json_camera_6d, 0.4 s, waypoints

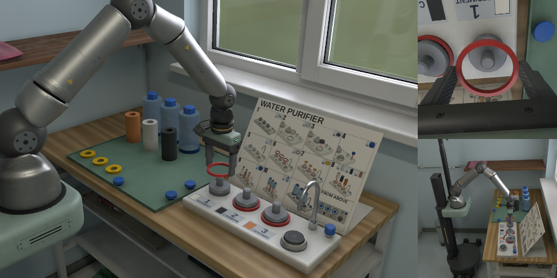R 34 84 1368, -2 91 42, -73 -30 62, 80. Base. Camera 765, 2 -91 -42
{"arm": {"position": [0.034, 0.084, 1.368], "rotation": [-0.684, 0.293, -0.668, -0.729, -0.298, 0.615], "gripper": 0.080}, "base": [0.000, 0.000, 0.000]}

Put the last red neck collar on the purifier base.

{"arm": {"position": [0.035, 0.103, 1.378], "rotation": [-0.684, 0.293, -0.668, -0.729, -0.299, 0.616], "gripper": 0.077}, "base": [0.000, 0.000, 0.000]}
